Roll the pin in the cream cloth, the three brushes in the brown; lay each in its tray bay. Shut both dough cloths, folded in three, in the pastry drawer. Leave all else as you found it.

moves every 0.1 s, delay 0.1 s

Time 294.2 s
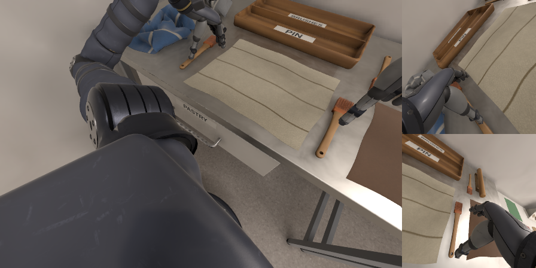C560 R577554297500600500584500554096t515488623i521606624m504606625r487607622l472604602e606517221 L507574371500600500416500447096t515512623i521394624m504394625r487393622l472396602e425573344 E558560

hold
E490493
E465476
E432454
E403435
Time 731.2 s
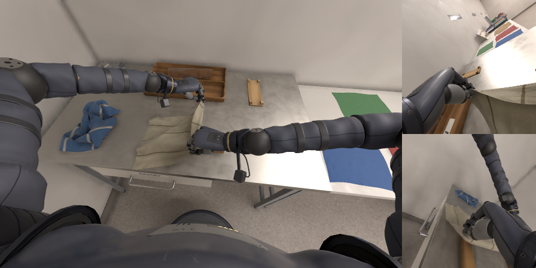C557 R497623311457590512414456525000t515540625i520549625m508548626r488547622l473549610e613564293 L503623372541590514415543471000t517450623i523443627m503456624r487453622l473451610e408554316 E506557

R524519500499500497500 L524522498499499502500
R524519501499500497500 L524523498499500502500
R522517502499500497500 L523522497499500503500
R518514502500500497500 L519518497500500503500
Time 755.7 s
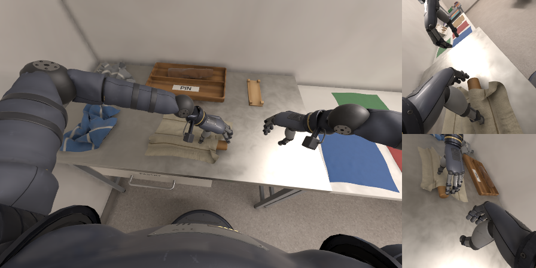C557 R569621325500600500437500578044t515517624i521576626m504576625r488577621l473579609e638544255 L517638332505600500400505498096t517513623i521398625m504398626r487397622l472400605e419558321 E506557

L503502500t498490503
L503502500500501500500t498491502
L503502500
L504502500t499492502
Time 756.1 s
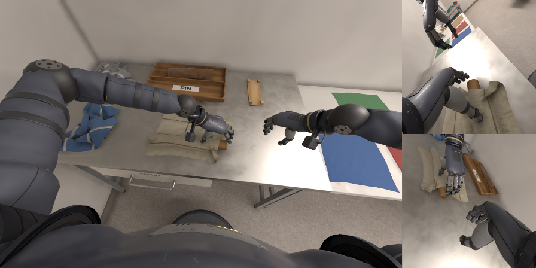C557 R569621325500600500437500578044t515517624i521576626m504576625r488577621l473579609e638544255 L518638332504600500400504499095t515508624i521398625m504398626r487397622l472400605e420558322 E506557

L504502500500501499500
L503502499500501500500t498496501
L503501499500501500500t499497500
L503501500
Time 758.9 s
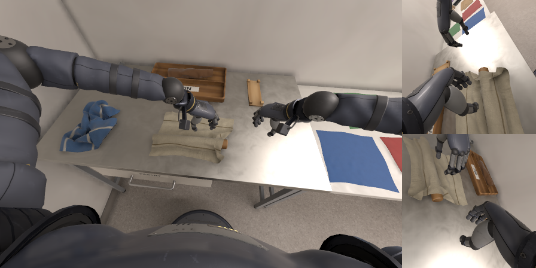C557 R561621335511599499441507581044t515517624i521576626m504576625r488577621l473579609e631543272 L502625340493600505403494475047t515485625i521422626m504423625r488422622l473421609e410544317 E506557

R489500512501502495500 L461498518502488505500i500500499
R488500512500502495500 L463499517502488504500i500498500
R487501512500502496500 L465500516503488504500e484495488
R486501513500502496500 L466500515503488505500
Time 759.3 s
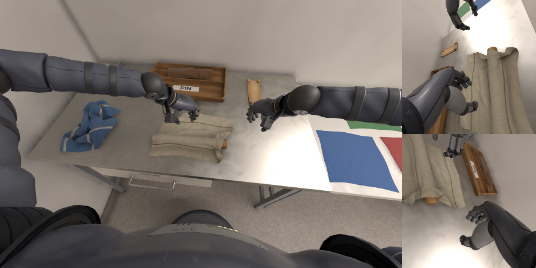C557 R556621340517598499445511583044t515517624i521576626m504576625r488577621l473579609e625542281 L484624348485599506410489457043t515482625i521424625m504424625r488423622l473421609e399543311 E506557

R485502513500502495500e480496523 L467499515502488505500
R484502514500502495500e479496523 L466500516502488504500
R483503514501502496500e479498521 L466500517503489504500
R482504514501502496500 L466500516503488504500
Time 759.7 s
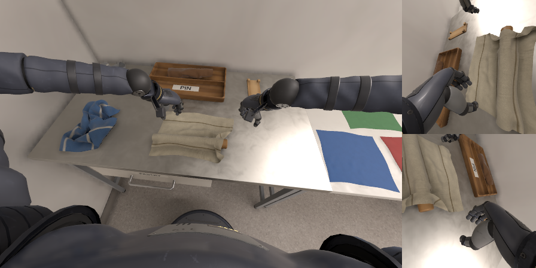C557 R550622346524597498448514584044t515517624i521576626m504576625r488577621l473579609e617541291 L469623355478597506421486441044t515483625i521424625m504424625r488423622l473421609e393541306 E506557

R482503514500502496500 L467500515502488504500
R485502511500502497500 L473500513501491504500
R489502508500501498500 L481500509501494503500
R495501504 L491500504501497501500
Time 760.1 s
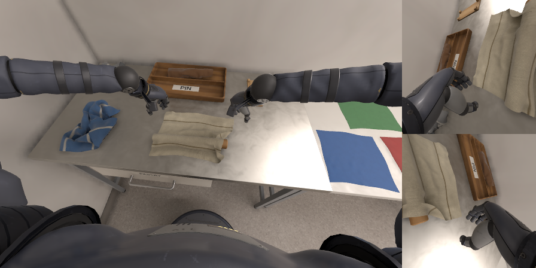C557 R542623352529596498452517586044t515517624i521576626m504576625r488577621l473579609e607541299 L455623361471596505433483428044t515483625i521424625m504424625r488423622l473421609e389542302 E506557

hold
hold
hold
hold
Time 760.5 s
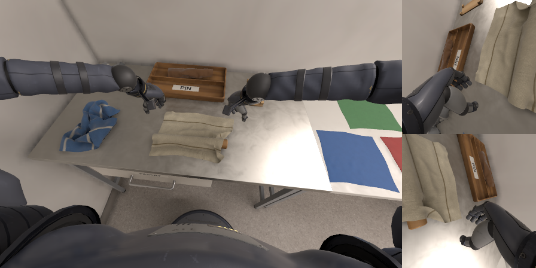C557 R541623353530595498452518586044t515517624i521576626m504576625r488577621l473579609e605542300 L452623363470595505435484426044t515483625i521424625m504424625r488423622l473421609e388542302 E506557

R499505503500500499500 L503505504
R498510507 L506510509500500501500
R498517510 L509516513
R497521511501501500500 L512521514
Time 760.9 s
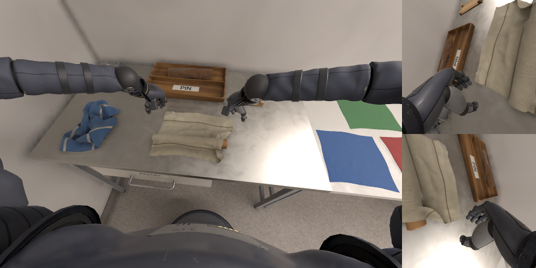C557 R541625355531595497452518586044t515517624i521576626m504576625r488577621l473579609e604543302 L453626365470595505435483426044t515483625i521424625m504424625r488423622l473421609e391543304 E506557

R497524509 L511524512500499500500e516509514
R498524507 L507524509
R498525503 L504525505
R499525501e494514503 L501525501
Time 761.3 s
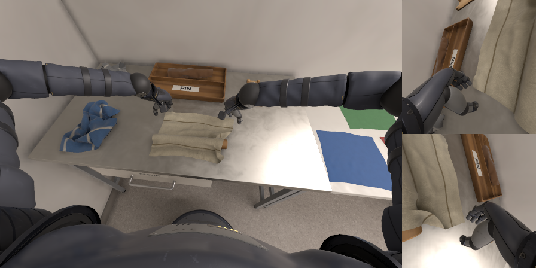C557 R539636358531595498453517586044t515517624i521576626m504576625r488577621l473579609e600550304 L457636370469595504436483425044t515483625i521424625m504424625r488423622l473421609e398548310 E506557

R500521501e494510503 L500520500
R500515500 L500515500
R500508499 L500508500
hold
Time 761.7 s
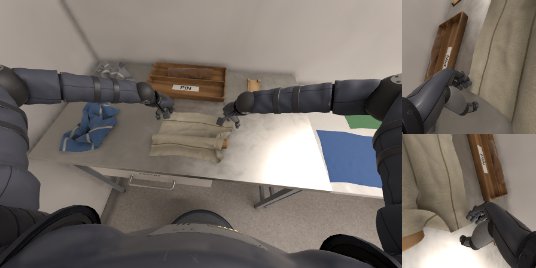C557 R539645359531595498453517586044t515517624i521576626m504576625r488577621l473579609e598554305 L458645370469595504436483425044t515483625i521424625m504424625r488423622l473421609e400553311 E506557

hold
hold
hold
hold
R500500500 L500501500
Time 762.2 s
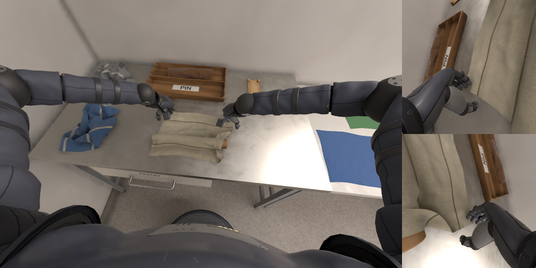C557 R539645359531595498453517586044t515517624i521576626m504576625r488577621l473579609e598555305 L458645370469595504436483425044t515483625i521424625m504424625r488423622l473421609e400553311 E506557

R500501500 L500502500
L500503500
R500501500 L500503500
R500501500 L500503499
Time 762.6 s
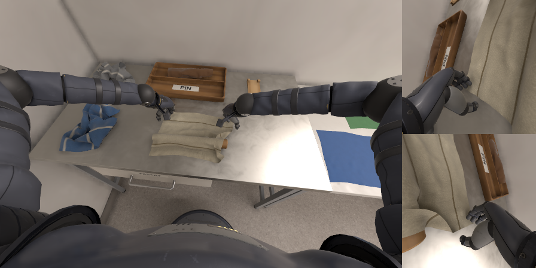C557 R539646359531595498453517587044t515517624i521576626m504576625r488577621l473579609e598555305 L458646370470595505436483425044t515483625i521425625m504424625r488423622l473421609e400554312 E506557

R500502500
hold
R500502500 Li501498501
L499502499499500501500
R500503500
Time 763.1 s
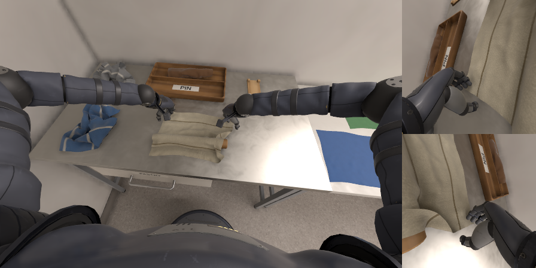C557 R539646359531595498453517587044t515517624i521575625m504576625r488577621l473579609e598556305 L458646371470595505436483425043t515483625i521425625m504424625r488423622l473421609e400554312 E506557

Ri501501500
R501502500 Li500498500
Ri501502500
hold
Ri500502500 L500502500i501497500
R500503502 L500502502
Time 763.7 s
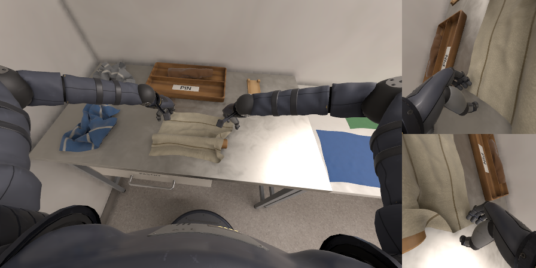C557 R539646359531595498453517587044t515517624i521576625m504576625r488577621l473579609e598556305 L458646370469595505436483425044t515483625i521424625m504424625r488423622l473421609e400554312 E506557

R500503505i500502500 L500502504
R501502508 L500502506
R502502510i500504501 L500503509
R501503511i500505501 L500503509
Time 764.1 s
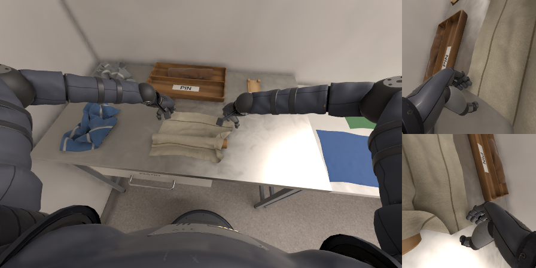C557 R539646362531595498453517587044t515517624i521575625m504576625r488577621l473579609e597556306 L458646372469595505436483426044t515483625i521425625m504424625r488423622l473421609e401554313 E506557

R501503511 L500503509i500496501
R501503512i501506501 L500503510i500495501
R501503512499499500500 L499503510
R501503512i501506501 L499503510i500494501
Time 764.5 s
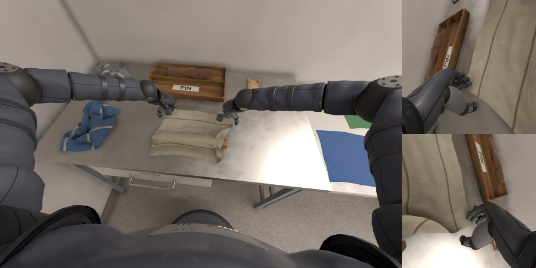C557 R540646367531595498453517586043t515517624i521574625m504576625r488577621l473579609e595557307 L459646376469595505436483426043t515483625i521425625m504424625r488423622l473421609e403554314 E506557

R502503512499500499500 L500503510
R501504511i500507501 L500503510499501500500i500494501
R501504511 L500503510
R502504510 L500503508i500494500
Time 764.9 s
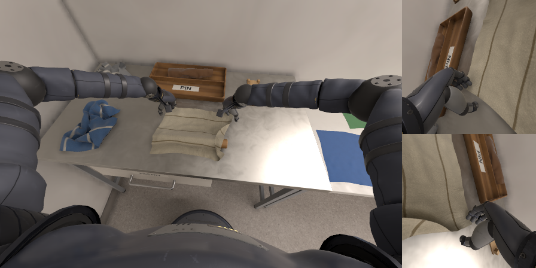C557 R540646371531595498452517586044t515517624i521575625m504576625r488577621l473579609e593557308 L459646380470595504435483426044t515483625i521425626m504424625r488423622l473421609e405555315 E506557

R502504508 L500503506i500494500
L499503504
R501504502499500500500
Ri500507500
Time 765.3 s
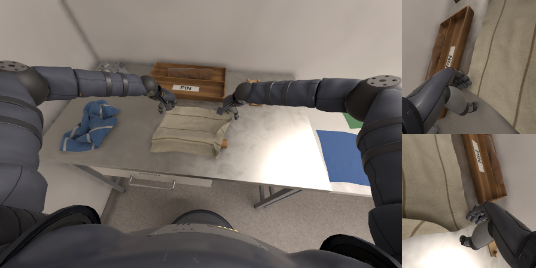C557 R540646373531595498452517586044t515517624i521575625m504576625r488577621l473579609e592557309 L459646382470595504435483426045t515483625i521423625m504424625r488423622l473421609e406555316 E506557

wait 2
Ri500507501
Li500496501
R501503502 L500504503
R501503504i501507501 L500504505
R501503507 L500504506i500496500
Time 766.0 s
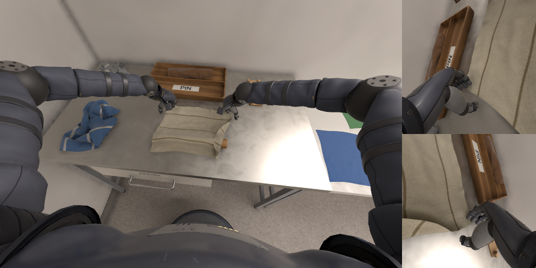C557 R540646374531595498452517586045t515517624i521577626m504576625r488577621l473579609e592558309 L459646382470595505435483426044t515483625i521423626m504424625r488423622l473421609e407555316 E506557

R501503508 L500504508
R502504509 L500504509500499501500
R502504509i500505500 L500504509
R502503507i500504500 L500504508
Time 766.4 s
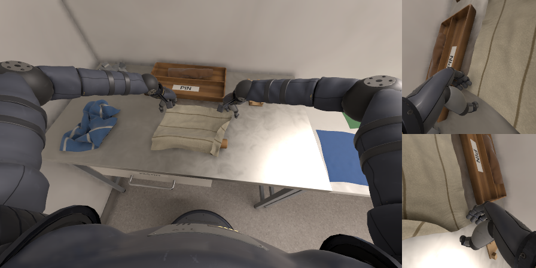C557 R540646376531595498452517586045t515517624i521578626m504576625r488577621l473579609e590558309 L459646385470595505435483426044t515483625i521424625m504424625r488423622l473421609e408556317 E506557

R501503506 L500504506
L499503504i501495501
R500503502i500503500
Ri500502500
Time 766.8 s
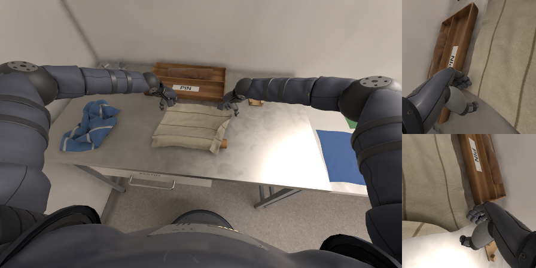C557 R541646378531595498452517586045t515517624i521578626m504576625r488577621l473579609e589559309 L459646387470595505435483426044t515483625i521424625m504424625r488423622l473421609e410556318 E506557

L499504501
Li500494501
R501497501i500501500 L499498501
R501488501 L499489501499499501500
R499479500i500498500 L500480499i500498500
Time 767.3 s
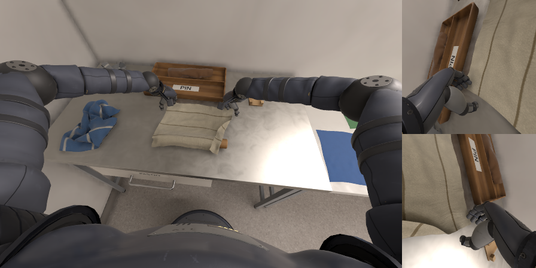C557 R541645378531595497452518586046t515517624i521579626m504576625r488577621l473579609e589558309 L459645387469595504435483426046t515483625i521420626m504424625r488423622l473421609e410556317 E506557

R498473496 L500473496i500504499
R496471487i500498500e508480498 L500471487
R493473479 L499474478i500504499
R489477471i500499500 L499478470e483481489
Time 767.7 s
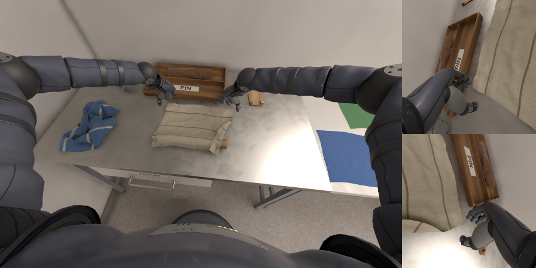C557 R540633375531595498452518586045t515517624i521577626m504576625r488577621l473579609e592551308 L459634383469595504436482425045t515483625i521423625m504424625r488423622l473421609e406550315 E506557

R487479466 L500481465e480484486
R487483463 L500485461e480489485
R487488462500501500500 L500489460
R487494463 L500494462
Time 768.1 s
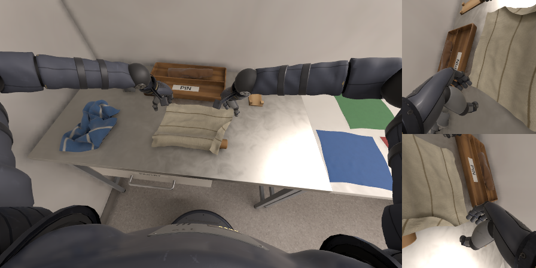C557 R534625359531595498452518586045t515517624i521576626m504576625r488577621l473579609e597544306 L459626367469595504436482425044t515483625i521424625m504424625r488423622l473421609e397543309 E506557

R487498466 L500498465
R488502467e498497501 L500502466
R488504467 L500504466
R488505466 L500506465
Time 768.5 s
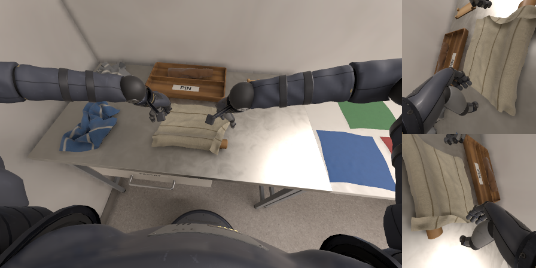C557 R529625344531595498453517586044t515517624i521576626m504576625r488577621l473579609e598543305 L459625351469595504436482425044t515483625i521424625m504424625r488423622l473421609e390544303 E506557

R488507466 L500509464
R489508471 L500509469e494505494
R491508478 L500508477
R495506487 L500506487
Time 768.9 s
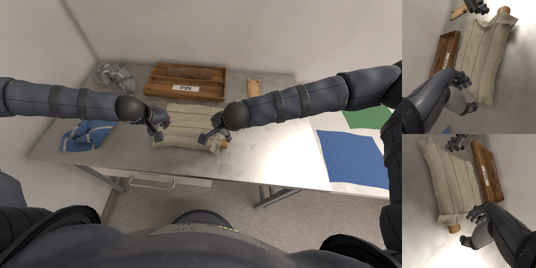C557 R524627331531595498453517586044t515517624i521576626m504576625r488577621l473579609e596546306 L459629337469595504436482425044t515483625i521424625m504424625r488423622l473421609e386546300 E506557

hold
hold
hold
R499499499500497500500t500499500i500502500m500502500r500502500l500502500e500496500
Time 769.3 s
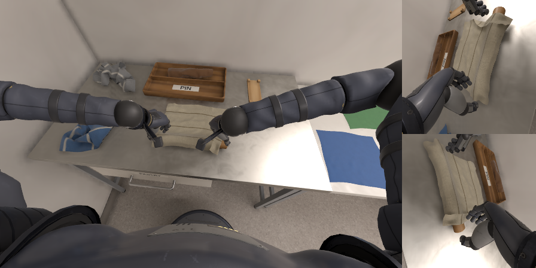C557 R523629328531595497453518586044t515517624i521576626m504576625r488577621l473579609e595547307 L459630335469595504436482425044t515483625i521424625m504424625r488423622l473421609e386547299 E506557

R497498498501493500500t500490500i500510500m500510500r500510500l500510500e498495500
R496497497501490499500t500482500i500518500m500518500r500516500l499516498 L500500499
R495497496501487499500t500480500i500517500m500519500r500519500l499516496
R495497496502486500500t500486500i500512500m500513500r500514500
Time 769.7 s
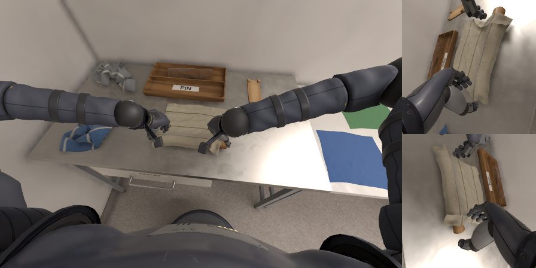C557 R522628327532595502443517580071t515504625i521590626m504590625r488589622l472593608e595545307 L459630335469595504436482425044t515483625i521424625m504424625r488423622l473421609e386547299 E506557

R496498496502486500500i500506500l500505498
R496498496501486500500 L501501499
R496498497501486500500m500501500
R497498497501487500500
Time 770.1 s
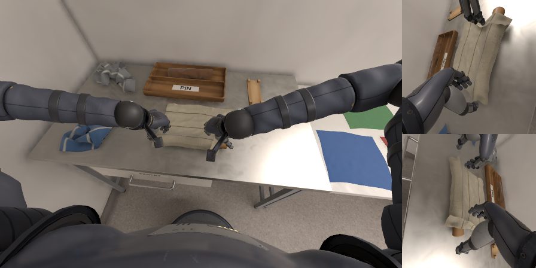C557 R519627326531595511427516567090t515494625i521599626m504599625r487600622l472599605e596544306 L459630334469595504436482425044t515483625i521424625m504424625r488423622l473421609e386547299 E506557

R497499497501487500500e502493498 L500500500500501500500
R497499497502486500500 L500501500
R497499498502486500500
R499500498501486500500 L500501499
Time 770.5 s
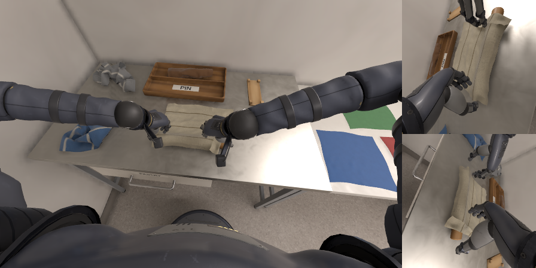C557 R518626325527594520415514550090t515494625i521599626m504599625r487600622l472600605e598541305 L459631335469595504435482426044t515483625i521424625m504424625r488423622l473421609e386547299 E506557

R499500498501486499500 L500501500
R499499498502487499500 L500502500
R499500498502487500500 L500502500
R500501499501487500500 L500502499
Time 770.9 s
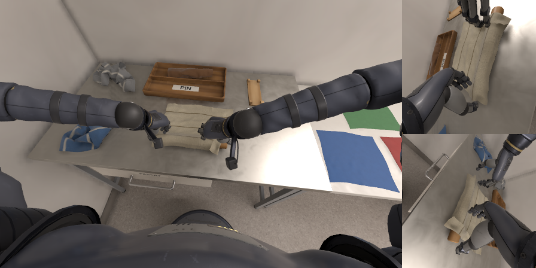C557 R517626325524593528406514532090t515494625i521599626m504599625r487600622l472600605e599539304 L459631334469595504435482426044t515483625i521424625m504424625r488423622l473421609e386548299 E506557

R501502500501489500500 L500503499
R501507500500494500500 L500507500
R500512500500498500500 L500510500
R500509500 L500507500
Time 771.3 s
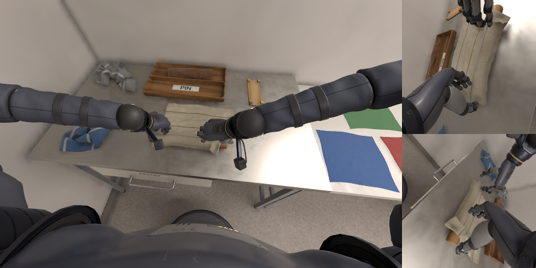C557 R517628325520593531403514519090t515494625i521599626m504599625r487600622l472600605e600538303 L459634334469595504435482426044t515483625i521424625m504424625r488423622l473421609e386549300 E506557

R500503500
hold
hold
hold
